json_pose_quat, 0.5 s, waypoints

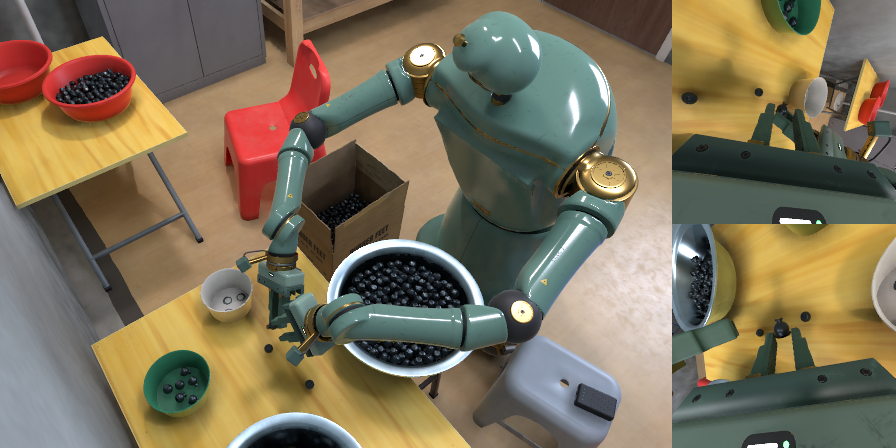R 774 -44 596, 43 45 -78, 13 -89 -44, 22. L 791 3 645, 31 -61 -73, -4 -77 63, 26. Camera 1017 454 1580, -40 -50 -77, -79 61 2
{"right": {"position": [0.774, -0.044, 0.596], "rotation": [0.237, -0.944, -0.010, -0.230], "gripper": 0.022}, "left": {"position": [0.791, 0.003, 0.645], "rotation": [0.334, 0.929, 0.034, 0.155], "gripper": 0.026}}

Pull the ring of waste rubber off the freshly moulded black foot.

{"right": {"position": [0.775, -0.057, 0.602], "rotation": [0.239, -0.877, -0.280, -0.310], "gripper": 0.014}, "left": {"position": [0.798, -0.010, 0.636], "rotation": [0.352, 0.924, 0.026, 0.147]}}
